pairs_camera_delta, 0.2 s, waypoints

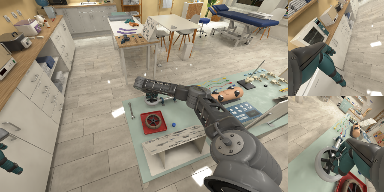R 66 14 905, 0 68 73, 93 -26 24, 7, tips 17 31 106, 19 61 108, 6 45 63, -10 42 56. L -409 190 337, 0 68 73, 86 37 -35, 96, tips 15 12 123, 21 -106 124, 4 -106 125, -13 -107 122. Head -60 47. Camera 767, 0 -68 -73

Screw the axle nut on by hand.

R: position x=+0 y=+0 z=+0 rotation rx=+0.0 ry=-1.7 rz=-1.9 grip=+2 thumb thumb_x=+1 thumb_y=-1 thumb_z=+0 index index_x=+0 index_y=+3 index_z=+0 middle middle_x=+0 middle_y=-1 middle_z=+4 ring ring_x=+0 ring_y=-1 ring_z=+3 | L: position x=+0 y=+0 z=+0 rotation rx=+0.0 ry=-0.1 rz=-0.1 | head pan=+0.2 tilt=+0.0
